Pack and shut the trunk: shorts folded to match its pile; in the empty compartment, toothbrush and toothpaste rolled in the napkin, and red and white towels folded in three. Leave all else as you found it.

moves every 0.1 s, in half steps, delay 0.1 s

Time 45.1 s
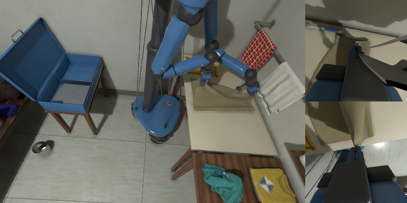C554 R607688428514599499496500400007e524658419 L711705428559581497496500400006e623651488

R506524535504500503500 L508514512
R507528541504500503500 L512516514499500503500
R507528541504500503500 L512516514499500503500
R509528540504500503500 L509516513501500502500
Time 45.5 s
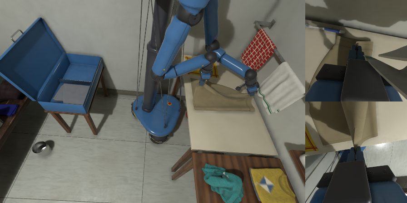C554 R608694435512599501496502400007e527659417 L713708430557582497496500400006e624651489

R509528540505498502500 L508516512502500504500
R506528539506498504500 L511516513
R506526539506500504500 L509518513499500503500
R507526541505500502500 L509518513499498503500
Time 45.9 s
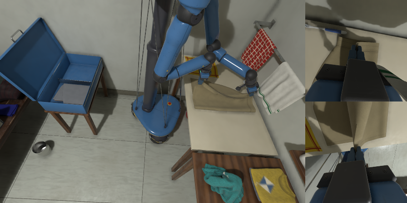C554 R610700444510599505496505400007e531660416 L715712433556583498496500400006e626650489

R507528541504500503500 L509516513499498503500
R506528539504500503500 L509516513502500504500
R506528539506500504500 L509516513502500504500
R505530538507498505500 L510516511499500503500
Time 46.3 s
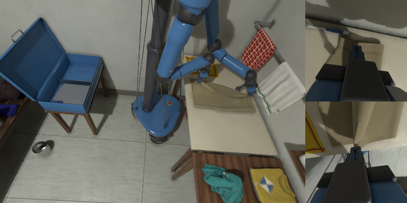C554 R611707453508599507496508400007e536661416 L717716436553585499497501400006e628649489

R504534536507498505500 L509518509500500504500
R504536536505500506500 L507520510500500504500
R505534538506500508500 L507520510500500504500
R503534537506498508500 L507520510500500504500
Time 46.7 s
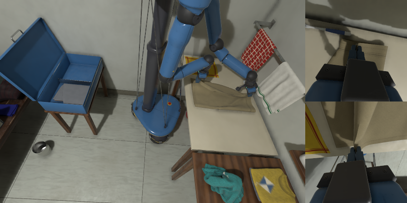C554 R613714461503599512496512401007e541662418 L719720438550586498497500400006e631648489

R503536537508498507500 L507518510500500504500
R503536537508498507500 L507520510500500504500
R504534536505500506500 L506520508
R503538532 L507518505501500502500
